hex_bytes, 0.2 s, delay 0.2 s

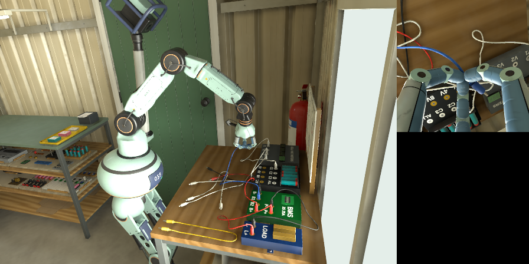R 170 583 1149, 1 96 29, 93 -11 35, 0, tips 0 -5 134, 10 5 133, -6 3 134. Base. Camera 711, -4 39 92, 100 9 0

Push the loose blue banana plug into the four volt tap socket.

7D78487B97AB92DAF2FF6800800800800800800800800800800800800
